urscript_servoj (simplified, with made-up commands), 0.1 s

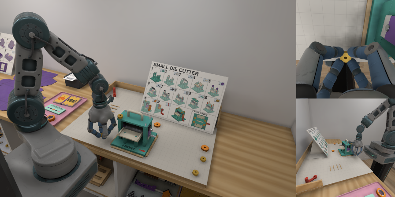R joints -71 110 8 139 0 33 92, 317 -4 64, 0 0 -100, -65 -76 0, 18, tips 0 -19 156, 19 0 156, 0 19 156, -19 0 156. Torso joints 579. Base. Camera -269 -471 711, 78 33 -52, 42 -91 5
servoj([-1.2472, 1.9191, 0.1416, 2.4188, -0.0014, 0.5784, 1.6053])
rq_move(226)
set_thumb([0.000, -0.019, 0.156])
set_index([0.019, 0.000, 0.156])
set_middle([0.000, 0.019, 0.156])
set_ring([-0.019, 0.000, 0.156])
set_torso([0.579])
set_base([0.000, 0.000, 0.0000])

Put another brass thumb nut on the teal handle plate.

servoj([-1.2454, 1.9169, 0.1149, 2.4134, -0.0010, 0.6127, 1.6056])
rq_move(249)
set_thumb([0.000, -0.009, 0.151])
set_index([0.002, 0.000, 0.148])
set_middle([0.000, 0.003, 0.149])
set_ring([-0.003, 0.000, 0.148])
set_base([0.000, 0.000, 0.0001])
